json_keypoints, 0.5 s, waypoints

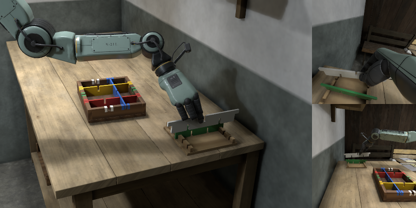R 759 -242 103, 42 -2 -91, -1 -100 2, 0, tips 20 46 148, 23 66 150, 8 52 81, -14 50 71. Base. Camera 329 -1229 662, 26 86 -44, 96 -27 3
{"arm": {"points": [708.1, -239.3, 211.5, 759.2, -231.9, 102.7, 759.0, -251.9, 103.1], "thumb": [19.7, 45.8, 147.7], "index": [22.7, 65.8, 150.1], "middle": [7.9, 52.4, 80.5], "ring": [-13.5, 49.5, 71.5]}, "base": [0.0, 0.0, 0.000]}

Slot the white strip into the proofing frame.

{"arm": {"points": [623.4, -145.0, 219.7, 663.4, -109.3, 111.9, 674.0, -126.3, 112.1], "thumb": [20.7, 53.9, 145.1], "index": [23.8, 57.2, 147.2], "middle": [7.9, 54.0, 75.9], "ring": [-13.5, 51.0, 67.8]}, "base": [-0.1, 0.0, 0.000]}
